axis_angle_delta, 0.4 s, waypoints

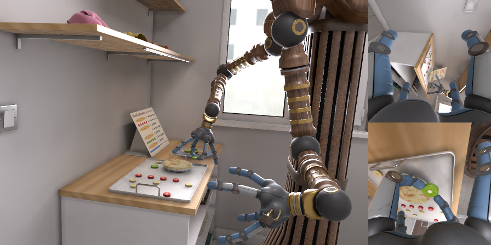R 458 -157 65, 24 16 -96, -55 83 0, 39, tips 0 -29 163, 134 0 167, 0 29 162, -134 0 167. L 239 560 143, 92 -31 -25, 39 62 68, 195, tips 0 110 179, 110 0 179, 0 -110 179, -110 0 179. Base. Camera 213 1417 512, 20 -97 -16, -98 -21 5

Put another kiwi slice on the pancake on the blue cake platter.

right position: 0.8 -7.5 0.0; rotation: -0.06 0.14 -0.99 24.7; gripper: 3.6; thumb: 0.0 0.0 0.0; index: 0.0 0.0 0.0; middle: 0.0 -0.2 -0.1; ring: 0.0 0.0 0.0
left position: 0.0 0.0 0.0; rotation: -0.31 -0.95 0.02 0.1; middle: 0.0 0.0 0.0
base: 0.0 0.0 0.0
